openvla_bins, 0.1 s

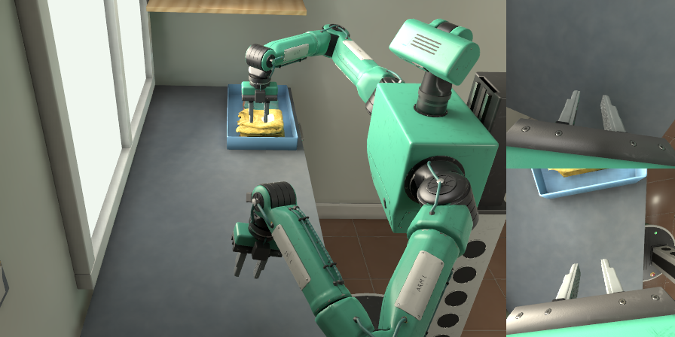R 17 -163 1684, -3 84 55, 100 0 6, 35. L -13 233 1172, -27 81 52, 96 16 25, 35. Base. Camera 1782, 3 -83 -55

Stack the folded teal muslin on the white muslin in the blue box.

128 129 127 128 128 128 81 128 128 128 128 128 128 81 128 128 128
